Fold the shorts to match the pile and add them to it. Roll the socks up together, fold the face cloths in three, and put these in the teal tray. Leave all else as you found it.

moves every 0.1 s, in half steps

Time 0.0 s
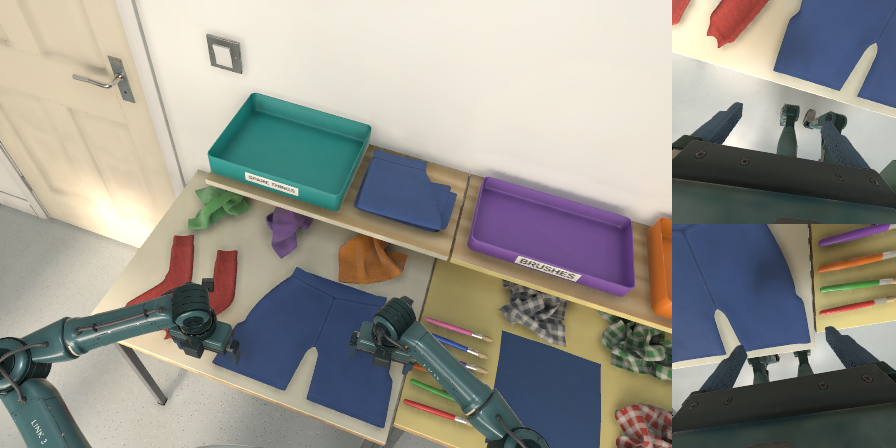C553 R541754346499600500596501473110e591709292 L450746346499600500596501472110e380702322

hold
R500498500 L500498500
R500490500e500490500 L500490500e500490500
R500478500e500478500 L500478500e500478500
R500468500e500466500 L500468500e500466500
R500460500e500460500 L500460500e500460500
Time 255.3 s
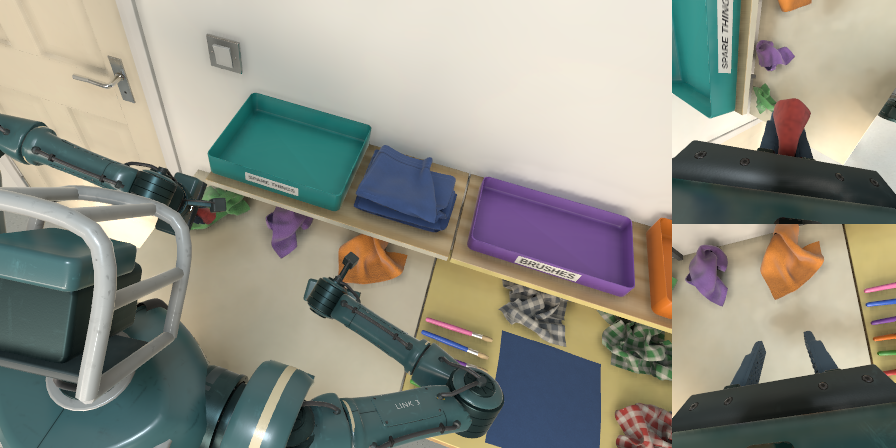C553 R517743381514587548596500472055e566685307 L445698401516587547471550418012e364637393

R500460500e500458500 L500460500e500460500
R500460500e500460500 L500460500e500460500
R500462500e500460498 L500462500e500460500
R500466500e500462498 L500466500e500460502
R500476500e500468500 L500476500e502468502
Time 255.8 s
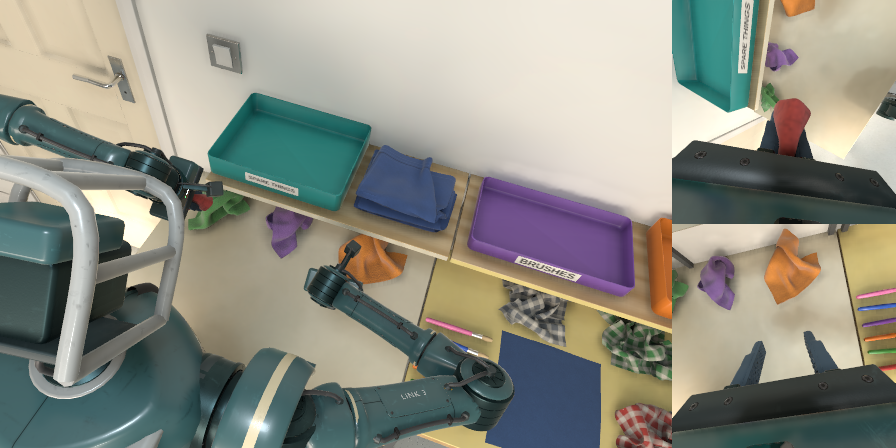C553 R517732381514587548596500472055e566674307 L445687401516587547471550418012e364627394

R500488500 Le500484502
hold
hold
hold
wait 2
B501500500
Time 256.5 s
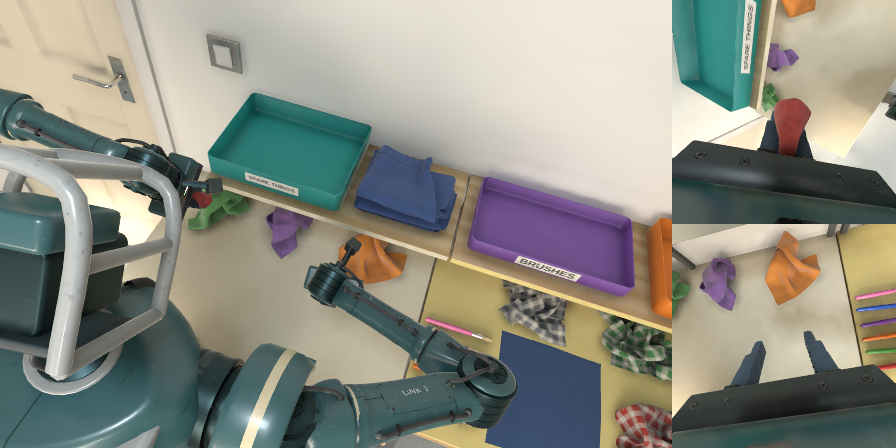C553 R517731381514587548596500472055e566672307 L445686401516587547471550418012e364625394

B503500500
B506500500
B507500500
B508500500
B509500500
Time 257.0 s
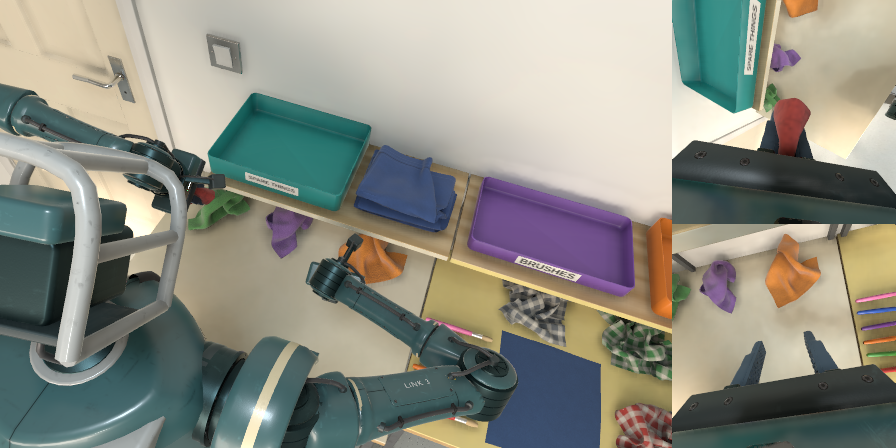C553 R518731384514587548596500472055e567672309 L446686404516587547471550418012e365625396

B510500500
B510501500
B510501500
B510500500
B509500500
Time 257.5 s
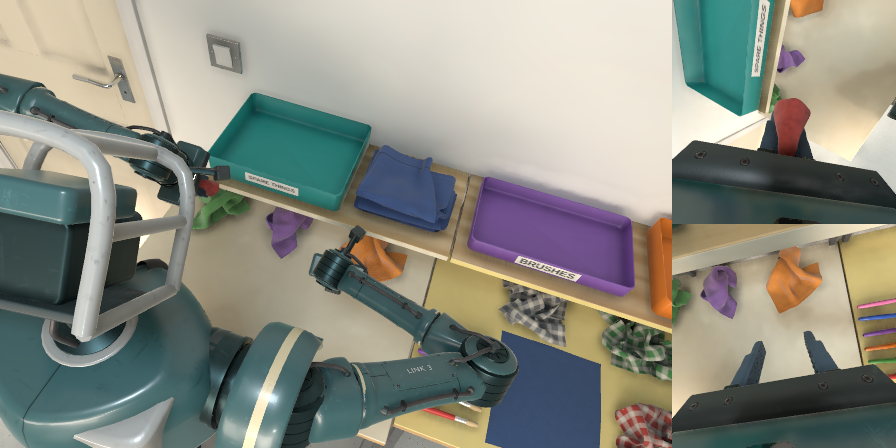C553 R519731389514587548596500472055e568672315 L447686409516587547471550418012e366625402

L502498500 B508500500
B506500500
B504500500
hold
hold
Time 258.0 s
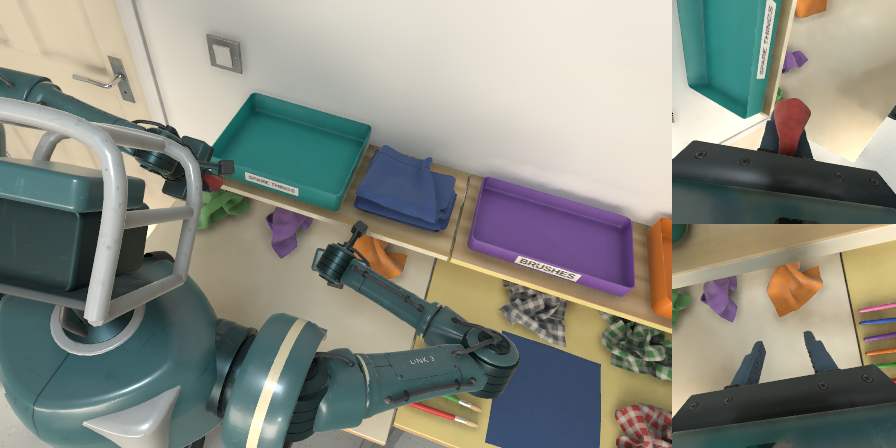C553 R520731392514587548596500472055e569672317 L448686412516587547471550418012e367625404

hold
E496497
E482487
E468476
E465474
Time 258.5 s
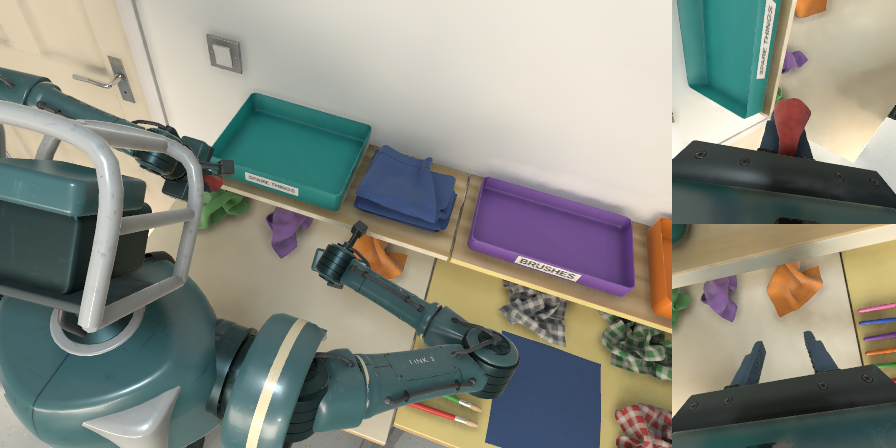C553 R520731392514587548596500472055e569672317 L448686412516587547471550418012e367625404

hold
hold
hold
hold
hold
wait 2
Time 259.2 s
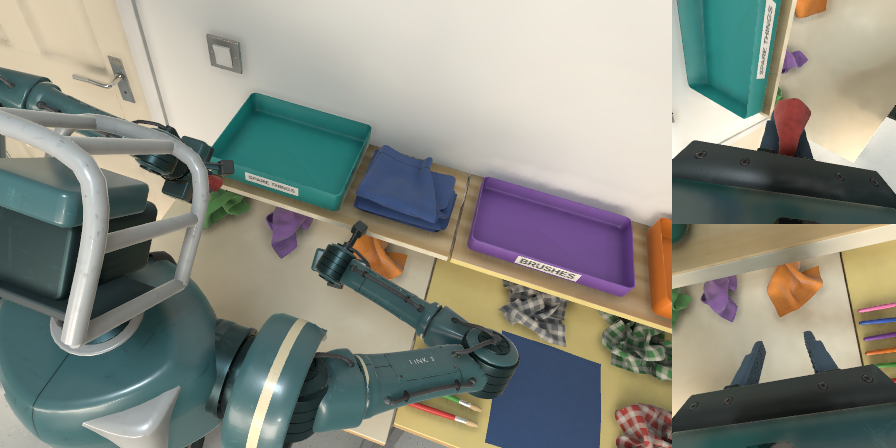C553 R520731392514587548596500472055e569672317 L448686412516587547471550418012e367625404

L509500514502500499500
L518498530504500499500
L526498546506500498500
L531496557508502497500
L539496567509502497500
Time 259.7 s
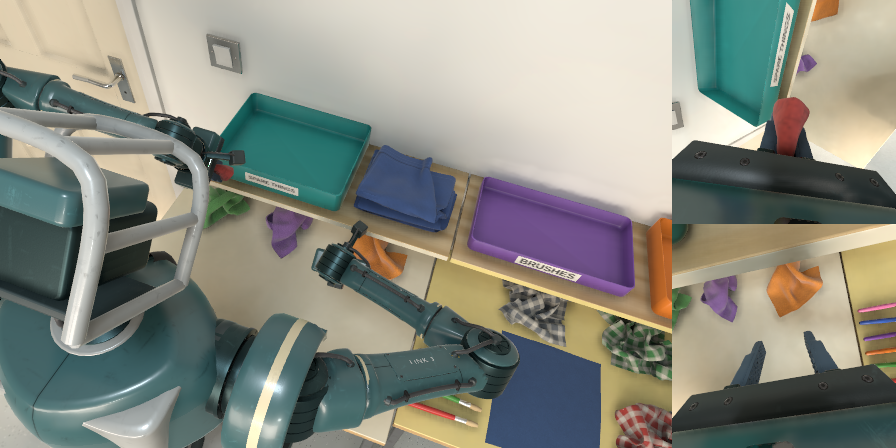C553 R520731392514587548596500472055e569672317 L453685421517585550472553420012e371626406

L543496574509500497500e532502508
L544496576509500497500
L542494577511500496500
L542498577511500496500
L540500577509500497500
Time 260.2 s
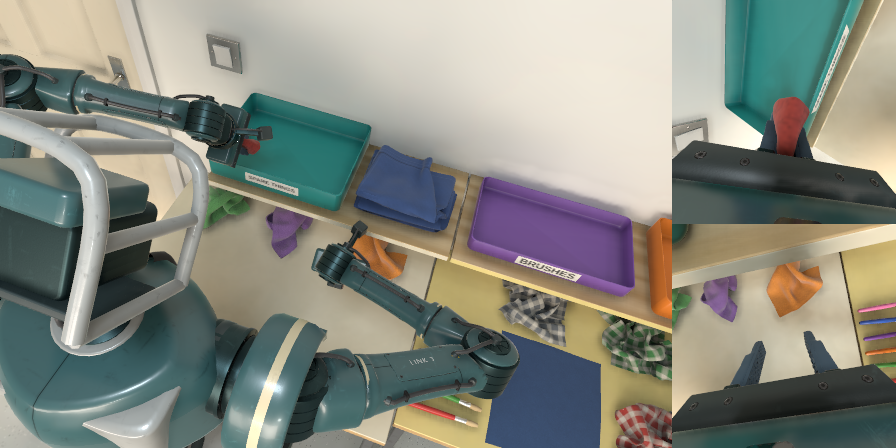C553 R520731392514587548596500472055e569672317 L465685441519580557474560424012e380628408

L538504578508500497500
L536506579507502496500e538514506
L536508579507502496500
L536508579
L535512579506500498500
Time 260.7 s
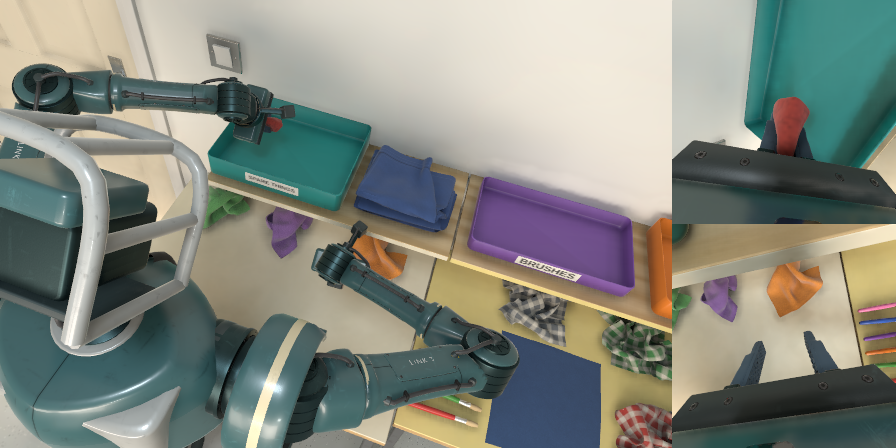C553 R520731392514587548596500472055e569672317 L475687461521577560475564427012e391633410

L535516579508500497500
L533526573
L528536567506500498500
L523546556e549534496
L518552542
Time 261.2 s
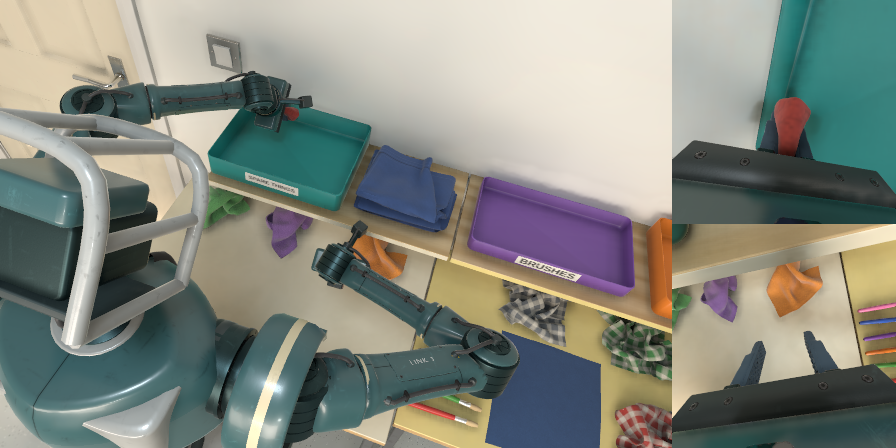C553 R520731392514587548596500472055e569672317 L483695480521575563476567429012e405643410

L514544531
L509536522
L504518511
hold
L500500500
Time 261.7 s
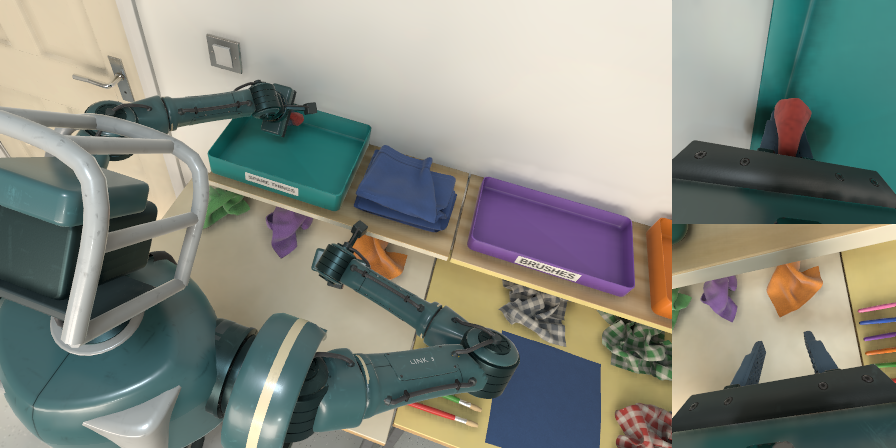C553 R520731392514587548596500472055e569672317 L485703484522574563476567430012e411649409

hold
L501502502
L502510506
L503518509
L504524511
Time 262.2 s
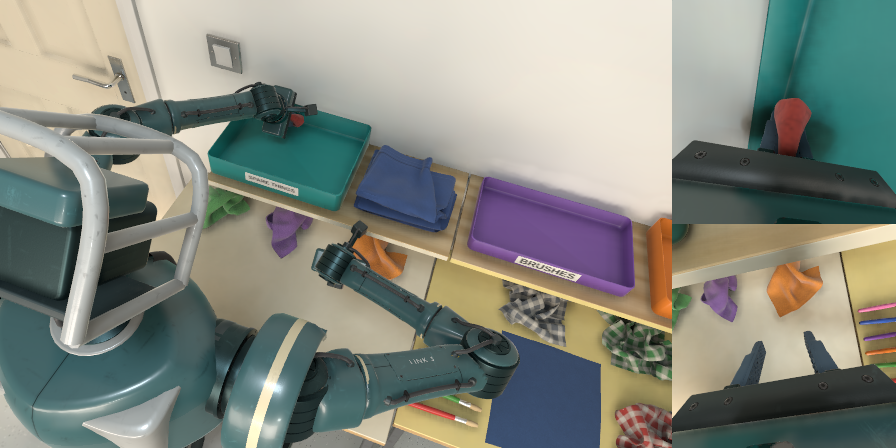C553 R520731392514587548596500472055e569672317 L485706486521574563476567430012e412651408

L502524512
L503514508
hold
L500500500
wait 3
L501498502
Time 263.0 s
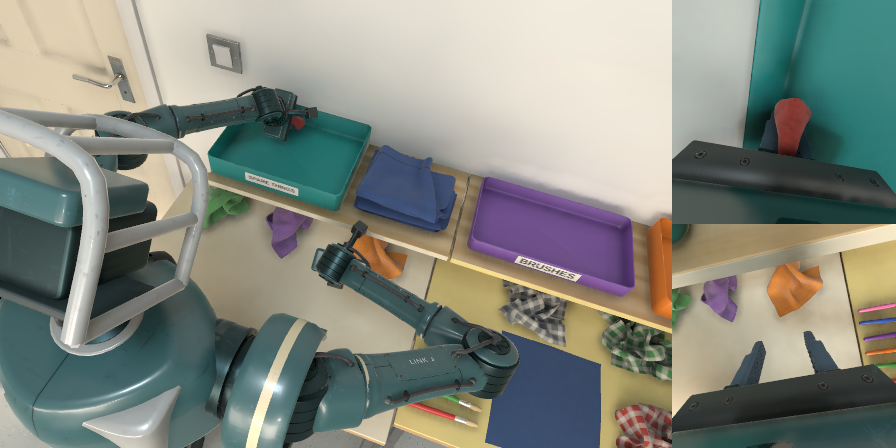C553 R520731392514587548596500472055e569672317 L485708487522574563476567430012e414653408

hold
hold
hold
L501500502500500500509
L501498504
L503494508500500500510
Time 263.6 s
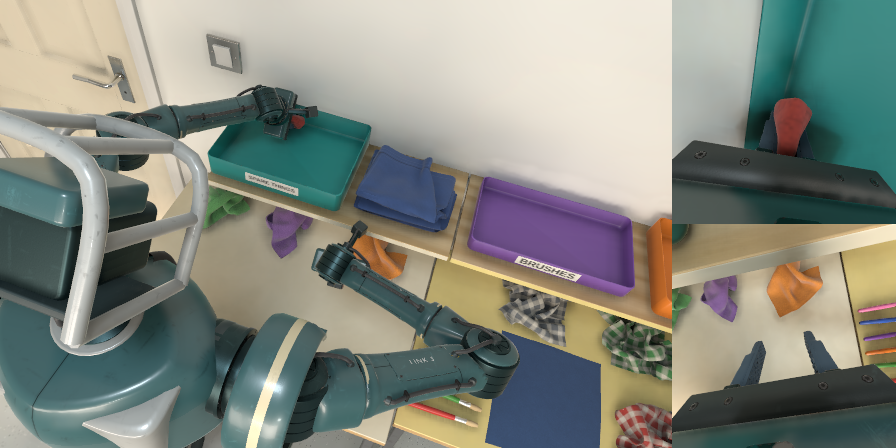C553 R520731392514587548596500472055e569672317 L485708488521574563476567430014e415653407

L504492507500500500507
L505492509499500498510
L504488511
L504486513502500499522
L504482520
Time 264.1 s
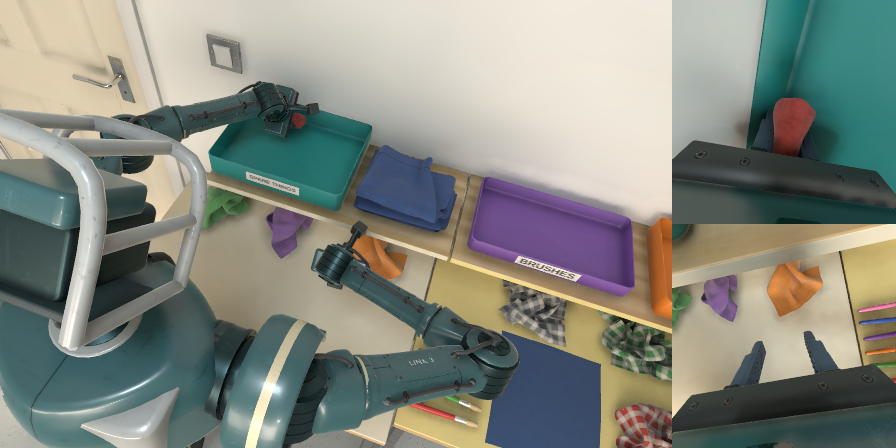C553 R520731391514586548596500472055e569672317 L486707488521576562475565428023e418654406

L506482523505500496530
L506480530
L506480532
L505482534
hold
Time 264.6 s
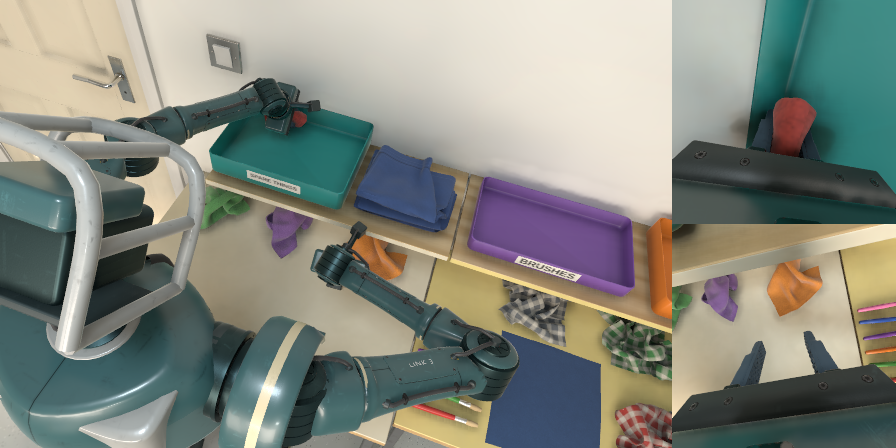C553 R520730391514586549596500472055e569672317 L486706487521577560474563427024e420654405

hold
hold
hold
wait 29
L501490521509498497509
L496492508509498497515
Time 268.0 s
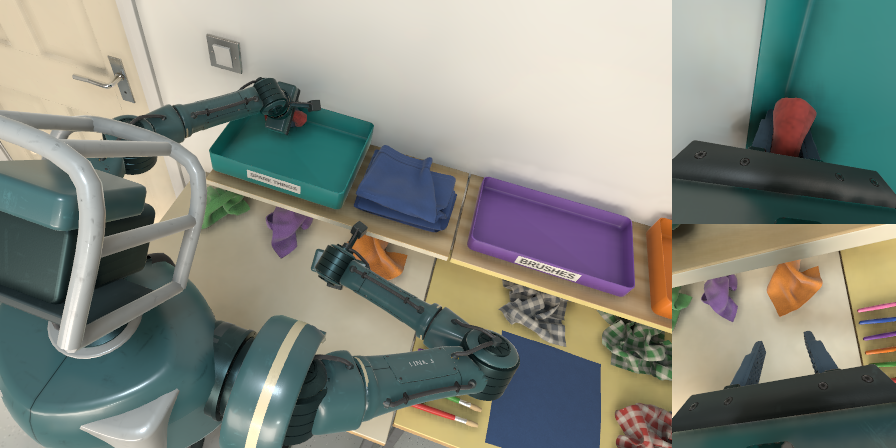C553 R520731391514586548596500472055e569672317 L486705487521577561474564428024e419653406

L492498496
L489500487507498496526
L490502482
L491498480502500499519e471484508
L493496479e476480504
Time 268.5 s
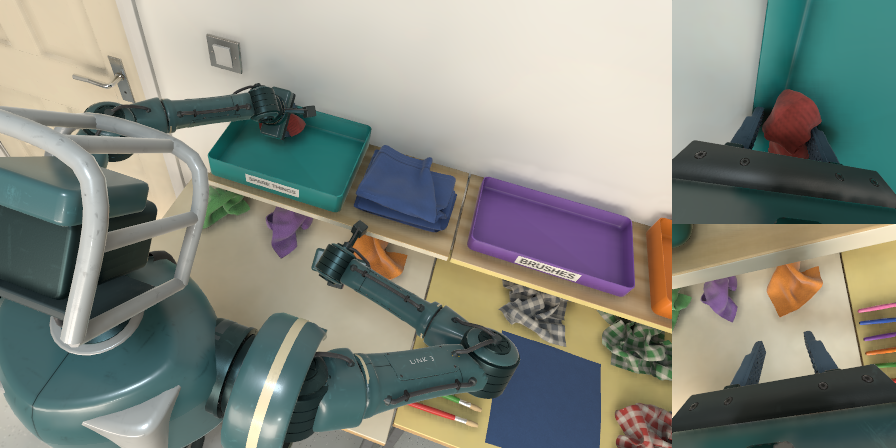C553 R520731392514587548596500472055e569672317 L484705483522574563476567430057e410650409

L493498479500500500511
L494498483
L495498485
L497498491
hold
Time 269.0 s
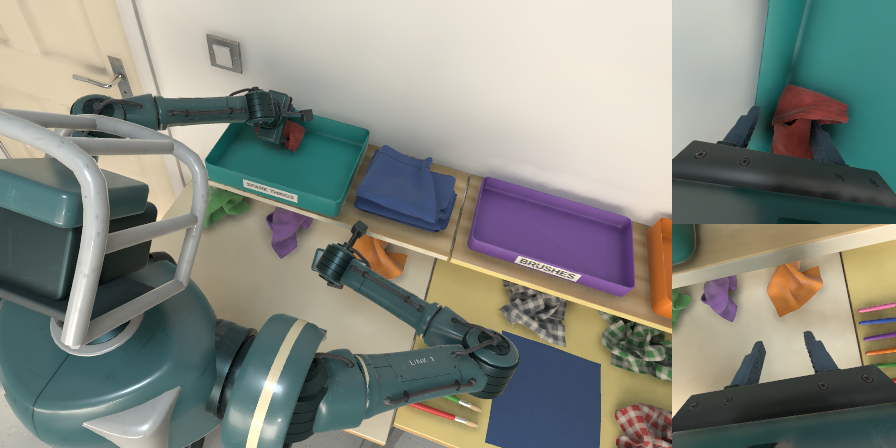C553 R520731392514587548596500472055e569672317 L483704479522574563476567430066e406647410

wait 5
L502498499
L501496496
L499492490
L494490487
L494490483
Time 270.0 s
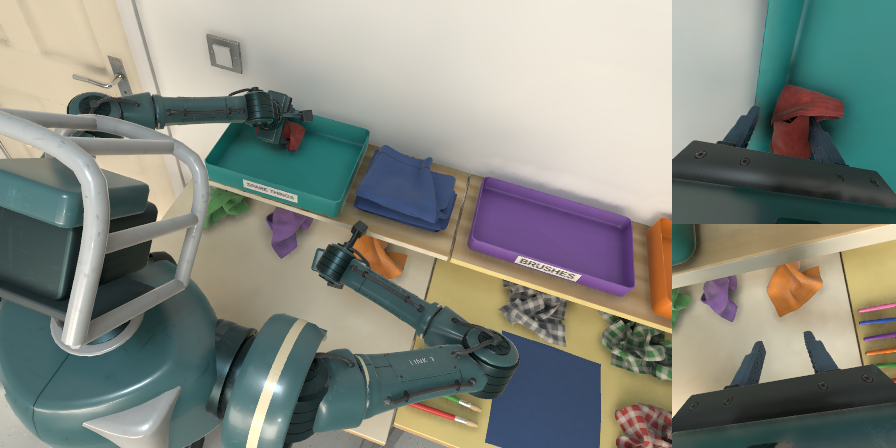C553 R520731392514587548596500472055e569672317 L483703477522574563476567430066e404646410

L494492481
L495488478
L493484479
L493472479494500502500
L494464477489500504500
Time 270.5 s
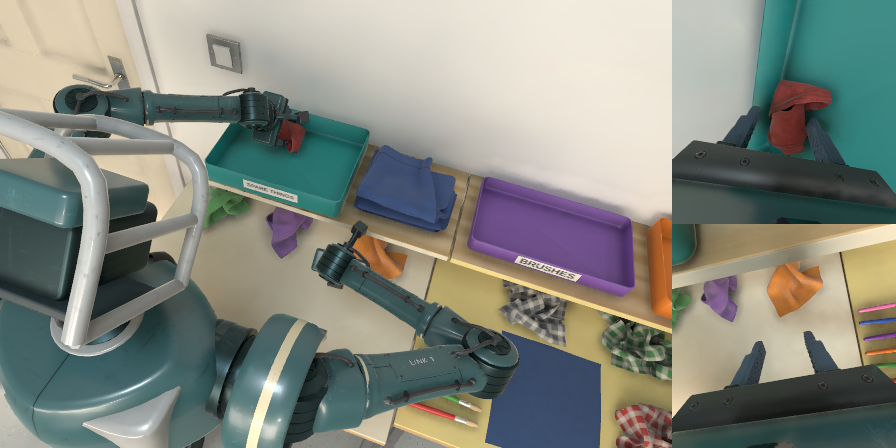C553 R520731392514587548596500472055e569672317 L481698472522575562476566429066e400642411

L497456478487500504500
L496456480485500505500e503470495
L496454487483500506500e508470493
L499458490483500506500
L500474494
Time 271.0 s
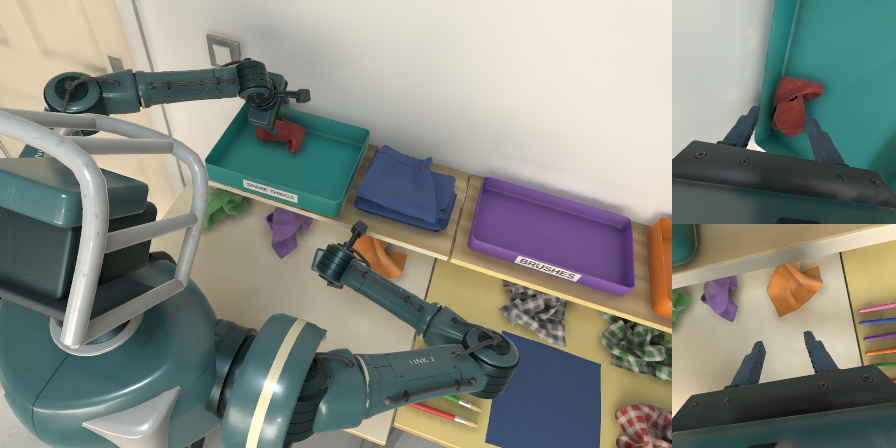C553 R520731392514587548596500472055e569672317 L480687468517584552473554421066e401635409

L499490498496500501500
hold
L500500500
hold
hold
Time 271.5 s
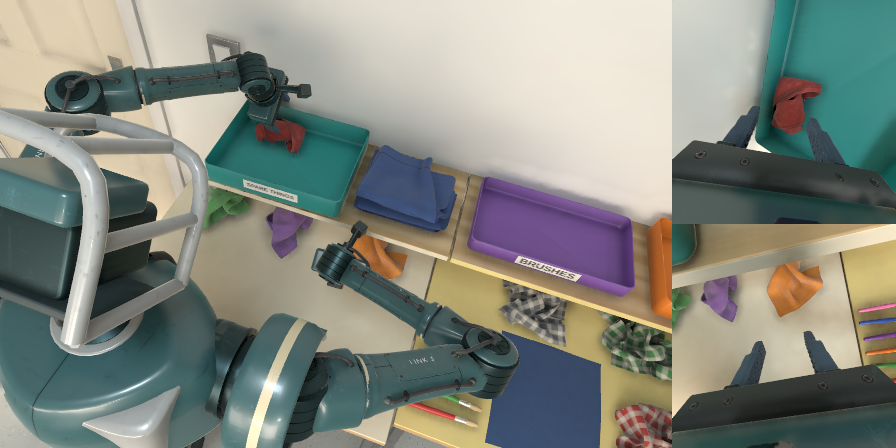C553 R520731392514587548596500472055e569672317 L480685467517585550473553420066e402635409

hold
L500502500
hold
hold
hold
L500500500501506504500
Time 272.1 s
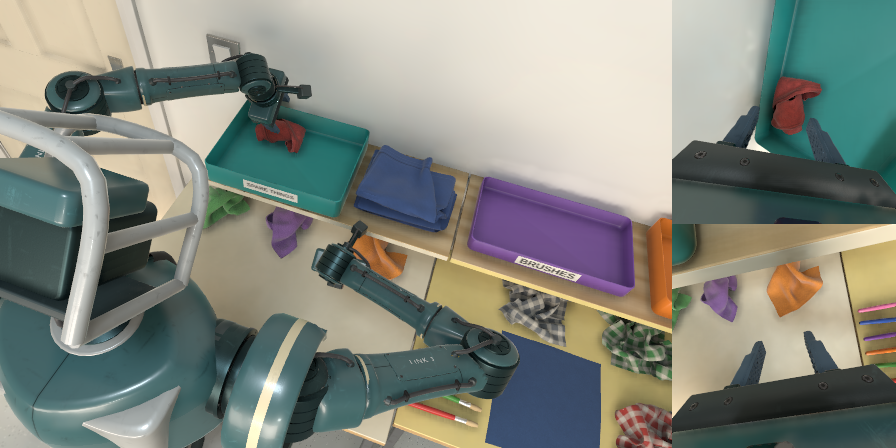C553 R520731392514587548596500472055e569672317 L480686467517585550472553420066e402635409

L502500499504514507497
L504502501505520509500
L505502503506522513500
L505502503507526515500
L507502502508530516497
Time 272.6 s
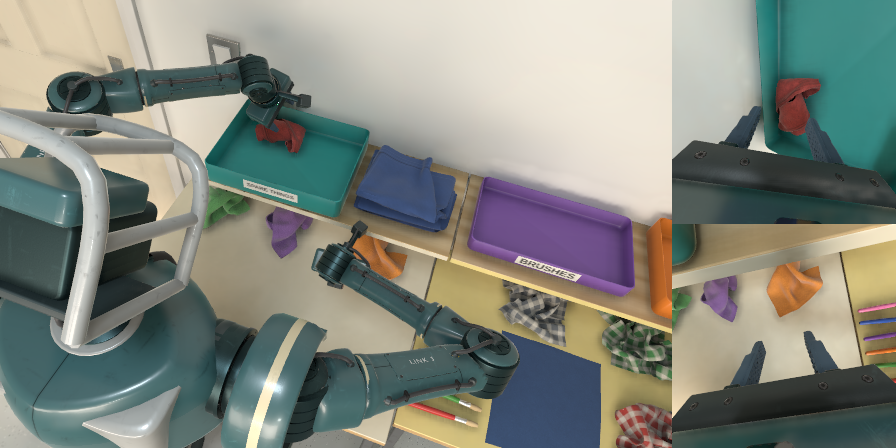C553 R520731392514587548596500472055e569672317 L481686468518584551451553431060e402635409

L505502503508532516500
L507504502508532516500
L507504502508530516500
L507504502508530516496e506496498
L507502502508532516500
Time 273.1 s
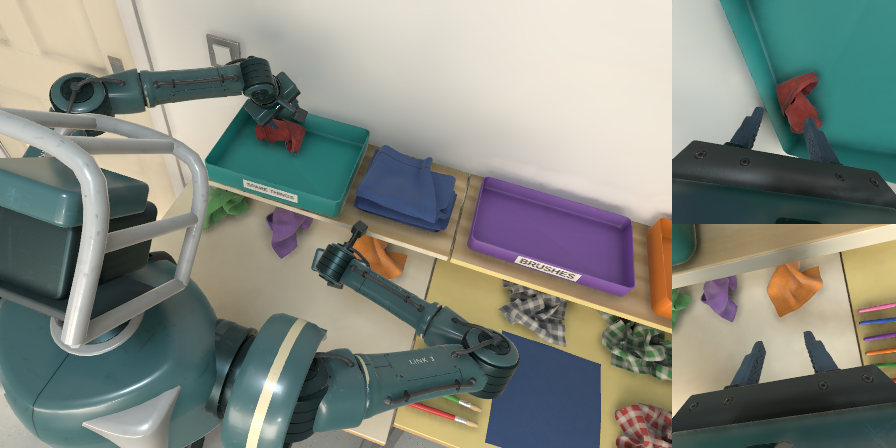C553 R520731392514587548596500472055e569672317 L483687468520583551426547452056e403635409

L507500502508532516500
L507502502508530518500
L508504504508530516497
L506504504508530516500
L505502503509532516500
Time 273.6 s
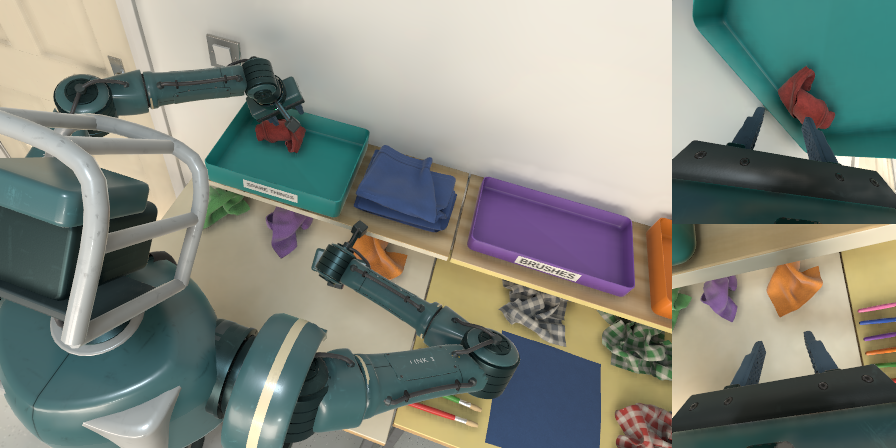C553 R520731392514587548596500472055e569672317 L484688469521583551409536479053e405636409

L507502502509532516500
L507504502508530516496
L507504502508530516500e508496497
L507502502508530516500
L507500502508532516500
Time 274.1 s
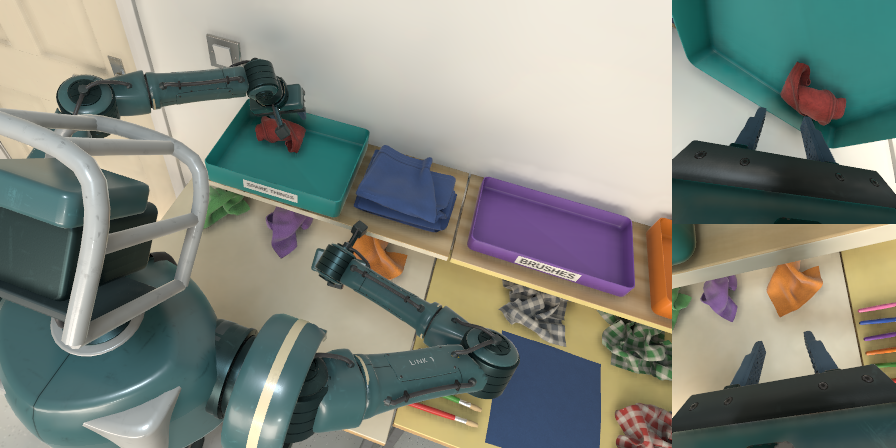C553 R520731392514587548596500472055e569672317 L486688469523583551403522509049e406636408

L507502502508532518497
L507504502508530516500
L506504500508530516500
L504502501507528515500
L505502503506526513500
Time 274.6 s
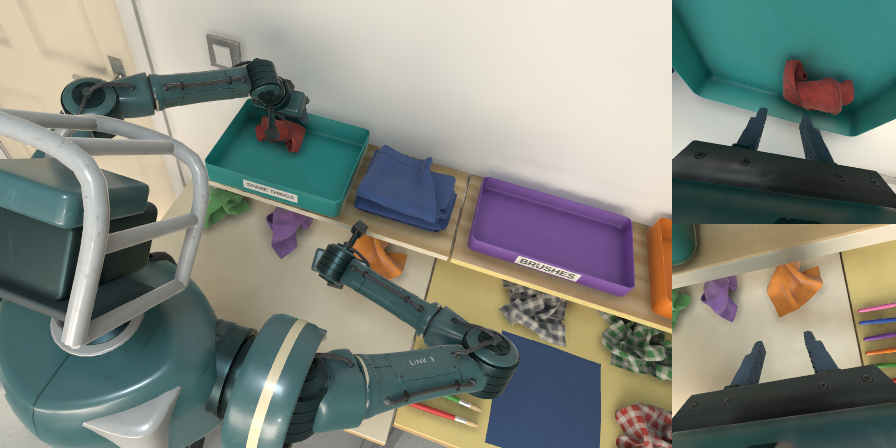C553 R520731392514587548596500472055e569672317 L488689470525583550407506537046e407637408

L505502503506520511500
L504502501505514509497
L502500499504508505500
hold
hold
hold
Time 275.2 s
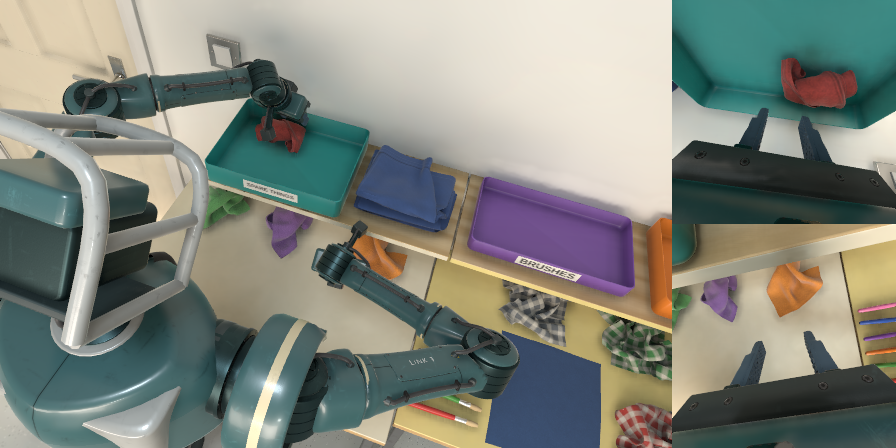C553 R520731392514587548596500472055e569672317 L488689470525583550411500545043e408638408

hold
L499508496498500501500
L499516490498498501500
L498528482496496501500
L497536478496494501500e498500501
L496544480496494501500
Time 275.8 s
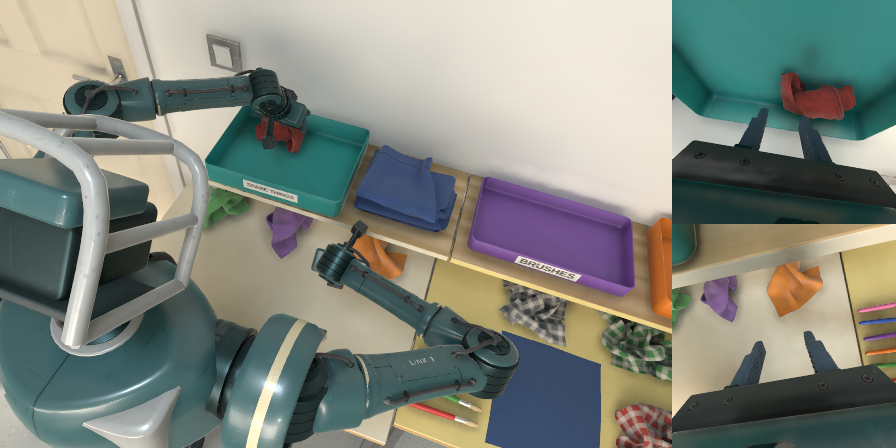C553 R520731392514587548596500472055e569672317 L488695466523584549410500543043e407638409

L498544486498494501500
L499548492
L503544495
L502536499
L503524501
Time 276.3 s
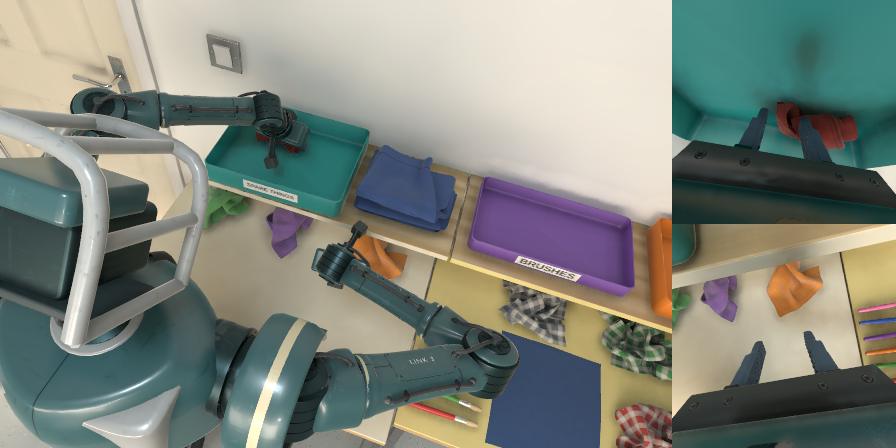C553 R520731392514587548596500472055e569672317 L488706464522585549409500541043e408643409

L501512504
hold
L500500500
hold
hold
L500500500498500501490
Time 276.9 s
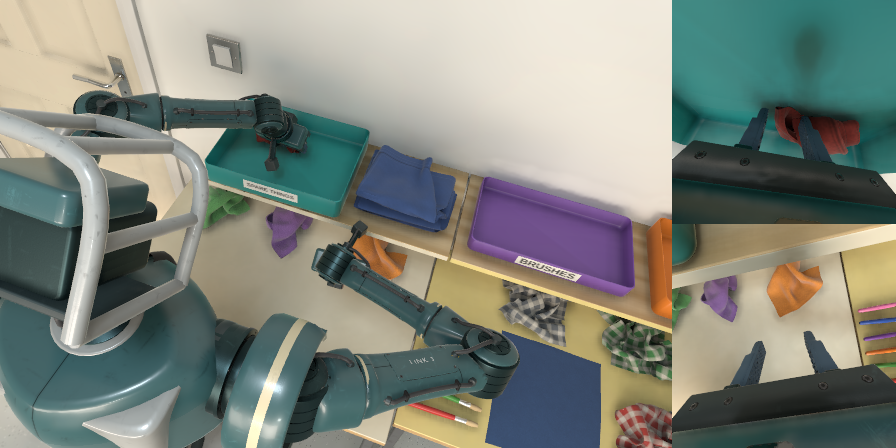C553 R520731392514587548596500472055e569672317 L488708464522584549409500541043e408644409

hold
L500500500
hold
L500500500500500500492
hold
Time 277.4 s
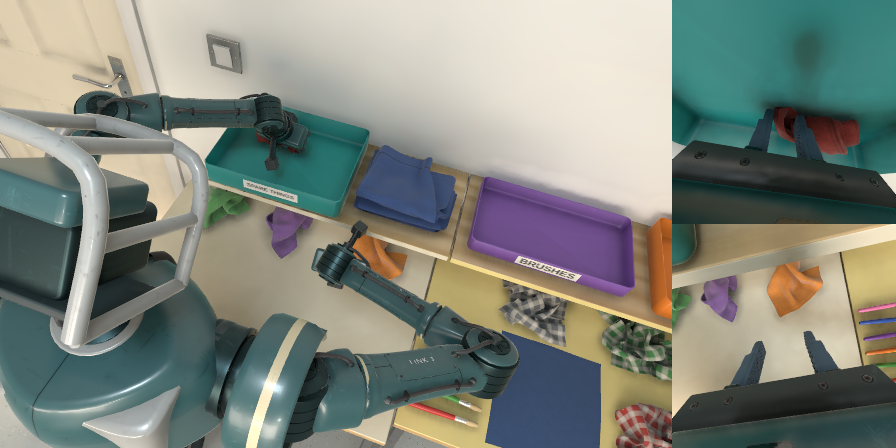C553 R520731392514587548596500472055e569672317 L488708464522585548409500541025e409644409

hold
hold
L500500500500500500491
hold
hold
hold
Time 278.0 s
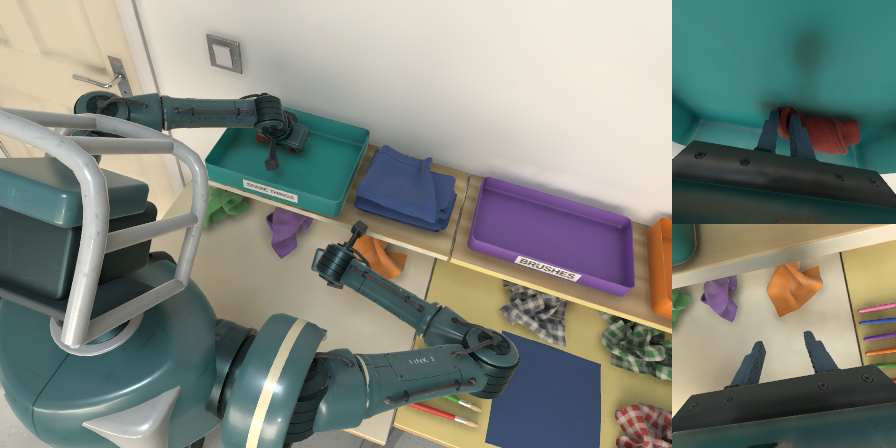C553 R520731392514587548596500472055e569672317 L488708464522585548409500541016e409644409

L500500500500500500493
hold
hold
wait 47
L500500500500500500495
hold
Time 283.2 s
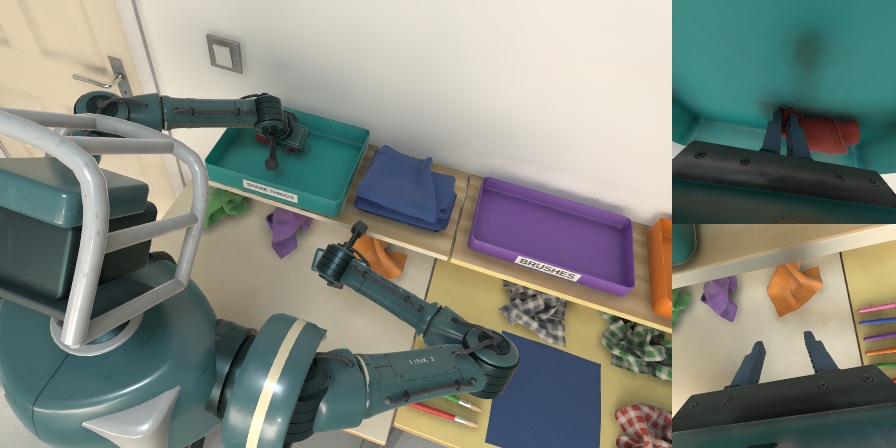C553 R520731392514587548596500472055e569672317 L488708464522585548409501541005e409644409

hold
hold
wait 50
L499494503
L499486504
L500478506
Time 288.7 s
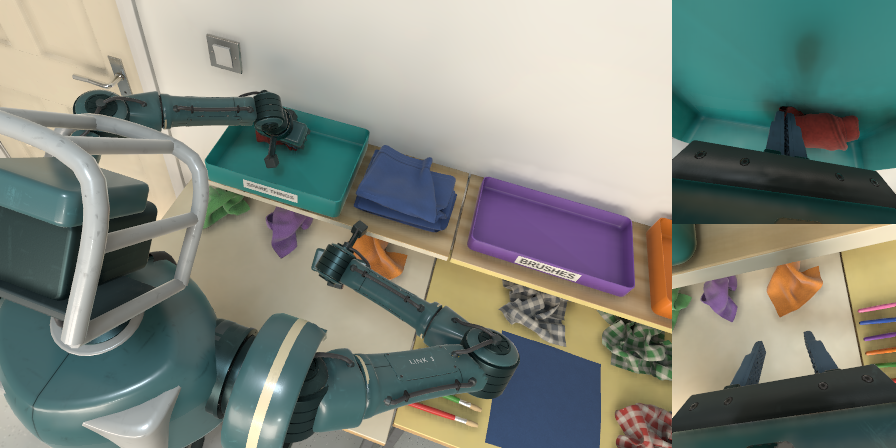C553 R520731392514587548596500472055e569672317 L488706465522585548409500541003e408644409

L500472506
L499468509
L497466509
L491468511
L485470513
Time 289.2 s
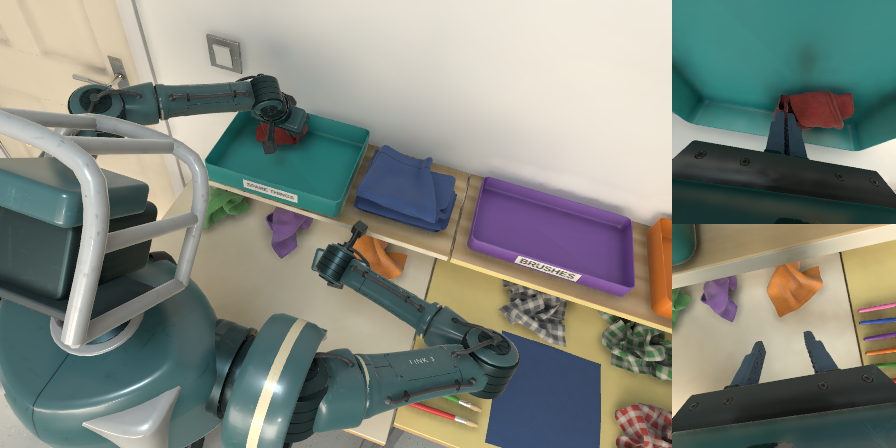C553 R520731392514587548596500472055e569672317 L487697468522585548409500540003e408641409

L477478514e481482500
L470486512
L466492511
L465496509
L465500507
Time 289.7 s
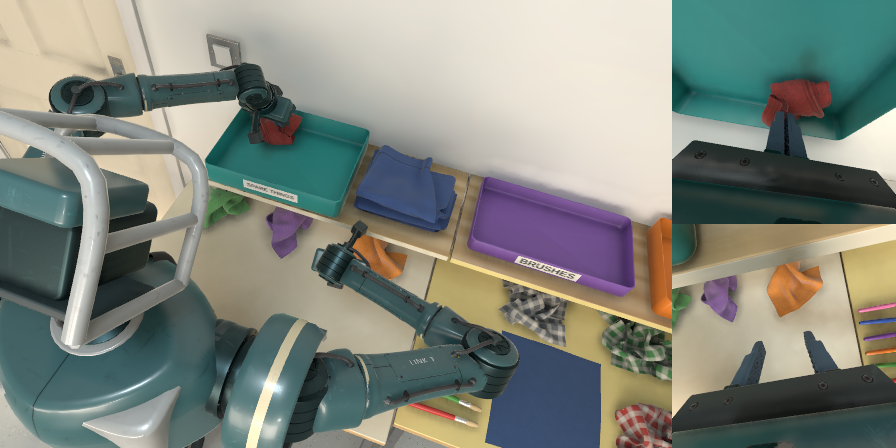C553 R520731392514587548596500472055e569672317 L478695471522585548409500540003e401638410

L467506502
L472512497
L477514493
L480514492
L487512494
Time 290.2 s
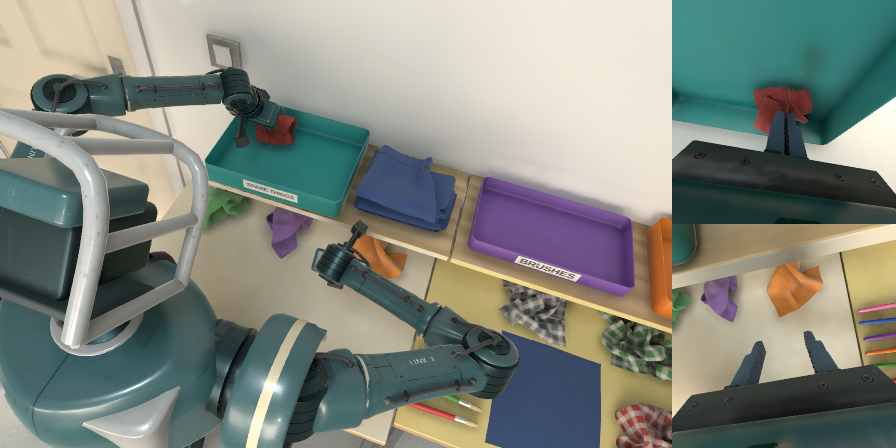C553 R520731392514587548596500472055e569672317 L472697470522585548409500541003e394638411

L492508496
hold
hold
hold
L496508493
L489518487
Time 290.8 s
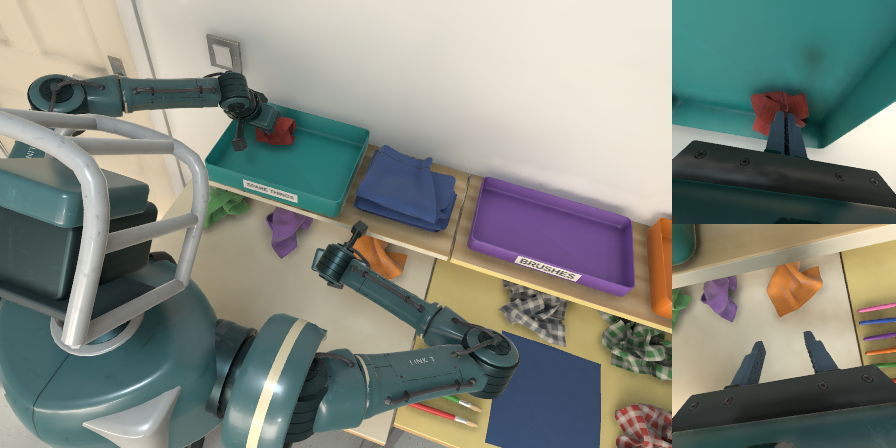C553 R520731392514587548596500472055e569672317 L471699468522585548409500541003e392638411

L487526485
L489528487
L492530488
L493528492
L497518497
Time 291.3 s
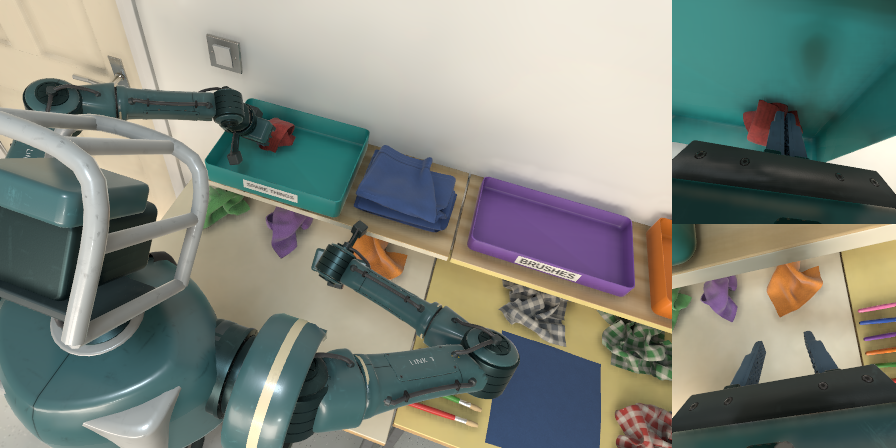C553 R520731392514587548596500472055e569672317 L468706465522585548409501541003e389641411

Le502496499
hold
hold
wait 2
L498500501503500501507
L496500501503500501515
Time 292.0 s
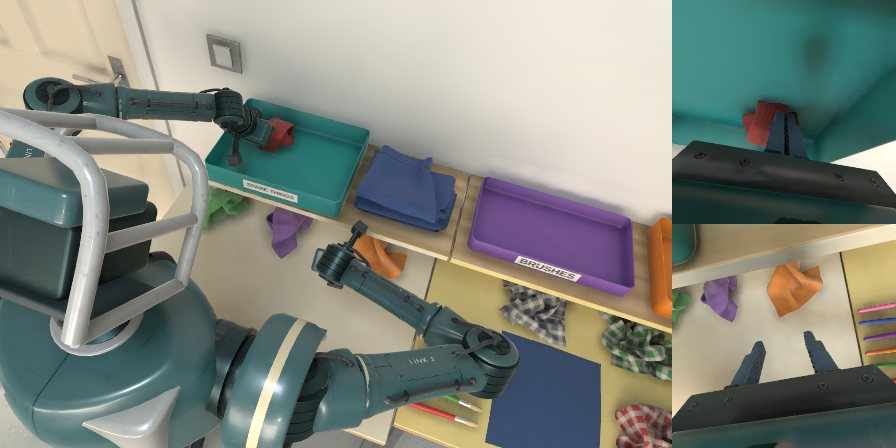C553 R520731392514587548596500472055e569672317 L468707466522585548409500541005e389640411

L494500500500500500500
L494500500500500500510
L493498498500500500500
L492496494500500500503
L492492488
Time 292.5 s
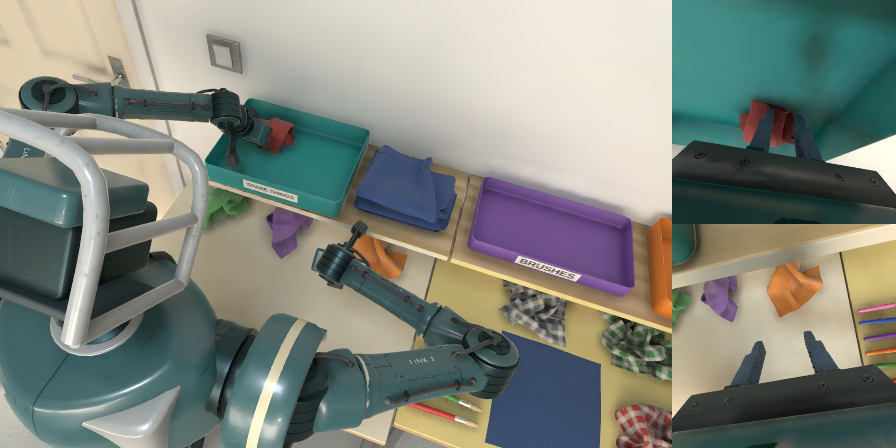C553 R520731392514587548596500472055e569672317 L466706465522585549409500541027e387640411

L494490483
L499484485
L503480489500500500507
L506470492
L509462495498500501518
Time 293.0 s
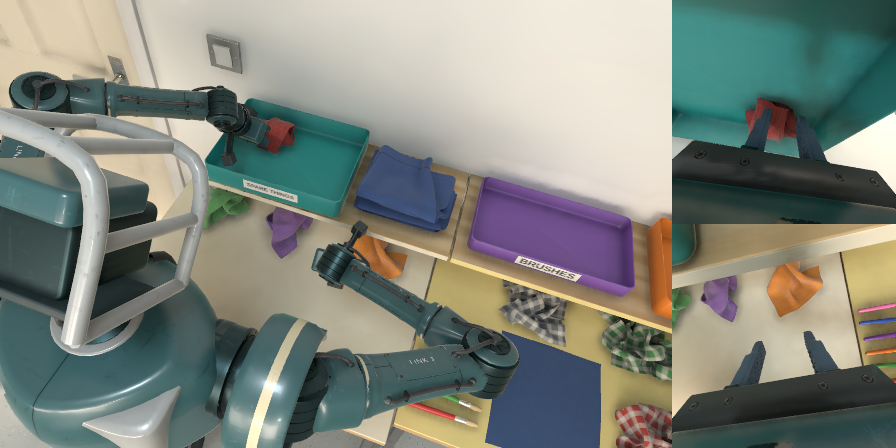C553 R520731392514587548596500472055e569672317 L466701462522585549409500541034e385637411

L515460501
L520464510500500500526
L523466518
L523468520500500500516
L520476517
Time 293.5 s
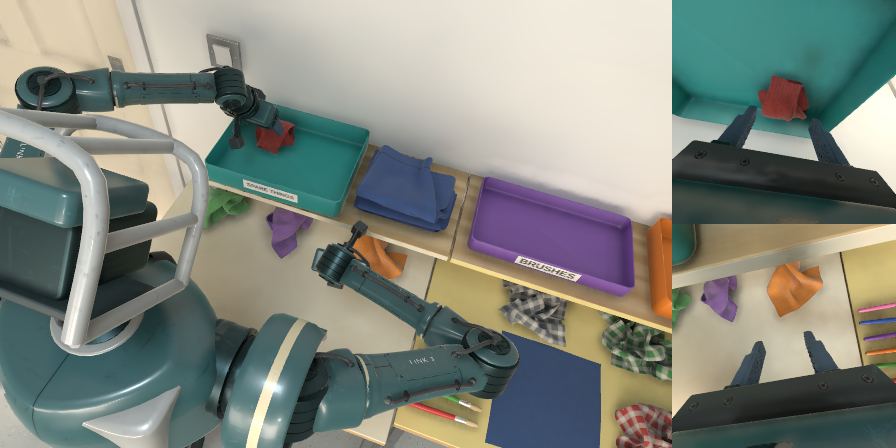C553 R520731392514587548596500472055e569672317 L471692465521585548409500541077e390634410

L515484512
L506492506
hold
hold
hold
L498506494498498501491e499494498
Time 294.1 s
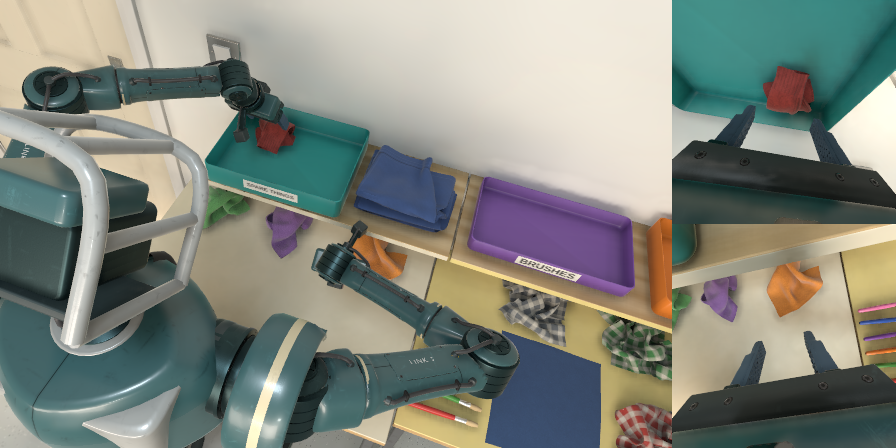C553 R520731392514587548596500472055e569672317 L473689466521585548409500541077e393634410

L493514485494496502471
L492524475491494503500
L487532468489492504464
L487538466487490504500
L488542470489490506481
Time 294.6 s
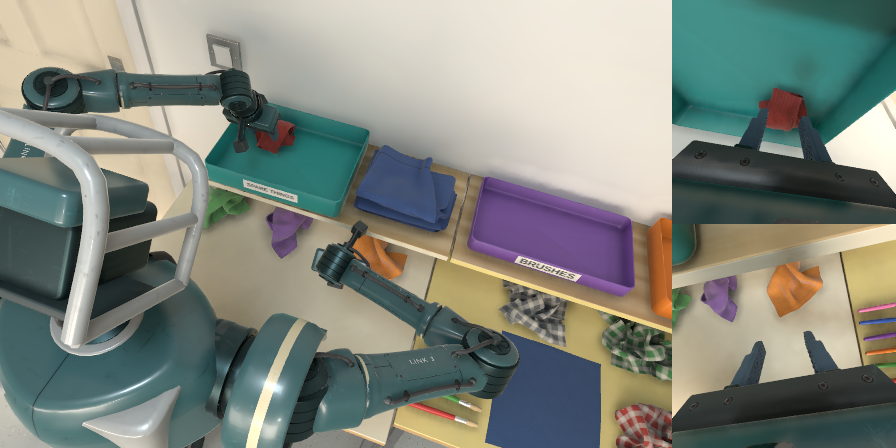C553 R520731392514587548596500472055e569672317 L471696460516589542406501535039e392635410

L494552483493494504500
L499558496
L501550502e505520503
L501534502e504510501
L501516504
